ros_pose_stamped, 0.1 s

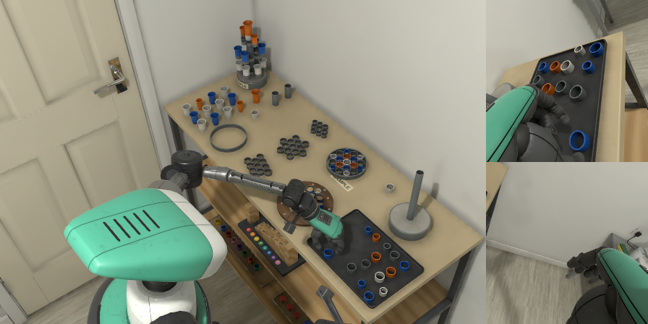R 454 -229 262, 0 0 -100, 100 0 0, 96, tips 15 -12 123, 21 106 124, 4 106 125, -13 107 122, -28 104 102. L 516 212 43, 2 -2 -100, -83 56 -3, 25, tips 15 -19 124, 15 -74 126, 6 -43 74, -10 -41 66, -21 -39 60. Base. Camera 154 -680 1395, 11 69 -71, 97 -23 -8
right_pose: {position: {x: 0.4544, y: -0.2288, z: 0.2620}, orientation: {x: -0.707, y: -0.707, z: 0.000, w: 0.000}}
right_gripper: {position: 0.0960}
right_thumb: {thumb_x: 0.0149, thumb_y: -0.0120, thumb_z: 0.1231}
right_index: {index_x: 0.0211, index_y: 0.1056, index_z: 0.1242}
right_middle: {middle_x: 0.0039, middle_y: 0.1063, middle_z: 0.1253}
right_ring: {ring_x: -0.0125, ring_y: 0.1067, ring_z: 0.1216}
right_little: {little_x: -0.0282, little_y: 0.1043, little_z: 0.1022}
left_pose: {position: {x: 0.5157, y: 0.2116, z: 0.0430}, orientation: {x: -0.467, y: 0.884, z: -0.014, w: 0.004}}
left_gripper: {position: 0.0253}
left_thumb: {thumb_x: 0.0146, thumb_y: -0.0187, thumb_z: 0.1241}
left_index: {index_x: 0.0151, index_y: -0.0745, index_z: 0.1257}
left_middle: {middle_x: 0.0064, middle_y: -0.0434, middle_z: 0.0743}
left_ring: {ring_x: -0.0099, ring_y: -0.0407, ring_z: 0.0662}
left_little: {little_x: -0.0214, little_y: -0.0393, little_z: 0.0597}
base: {forward: 0.0000, left: 0.0000, turn_left: 0.000}

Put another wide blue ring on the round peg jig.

left_pose: {position: {x: 0.5160, y: 0.2118, z: 0.0415}, orientation: {x: -0.465, y: 0.885, z: -0.017, w: 0.007}}
left_gripper: {position: 0.0257}
left_thumb: {thumb_x: 0.0149, thumb_y: -0.0184, thumb_z: 0.1240}
left_index: {index_x: 0.0148, index_y: -0.0735, index_z: 0.1256}
left_middle: {middle_x: 0.0064, middle_y: -0.0434, middle_z: 0.0740}
left_ring: {ring_x: -0.0099, ring_y: -0.0406, ring_z: 0.0655}
left_little: {little_x: -0.0212, little_y: -0.0393, little_z: 0.0592}
base: {forward: 0.0000, left: -0.0001, turn_left: 0.000}
